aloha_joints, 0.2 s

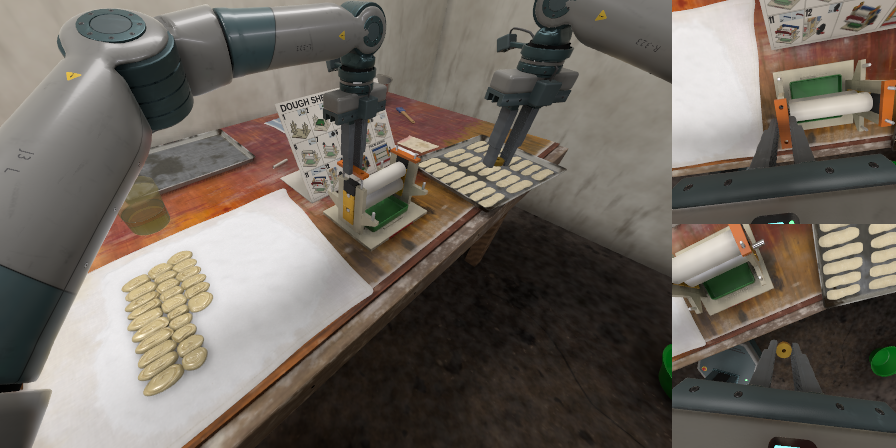R joints 110 46 -90 85 -78 105 -150, 645 -342 240, 0 0 -100, 17 -99 0, 25. L joints 110 3 -100 62 -68 91 98, 687 -40 201, 0 0 -100, 64 -77 0, 19. Torso joints 604. Base. Head 0 42. Camera 140 -2 516, 74 0 -67, 0 -100 0
[1.922, 0.051, -1.752, 1.085, -1.192, 1.592, 1.702, 0.15, 1.918, 0.802, -1.578, 1.480, -1.356, 1.831, -2.610, 0.20, 0.604, 0.000, 0.000, 0.000, -0.001, 0.732]

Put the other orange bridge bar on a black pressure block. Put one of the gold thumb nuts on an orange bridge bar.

[1.921, 0.050, -1.752, 1.084, -1.192, 1.592, 1.702, 0.00, 1.918, 0.803, -1.578, 1.480, -1.356, 1.831, -2.609, 0.00, 0.604, 0.000, 0.000, -0.001, -0.003, 0.732]
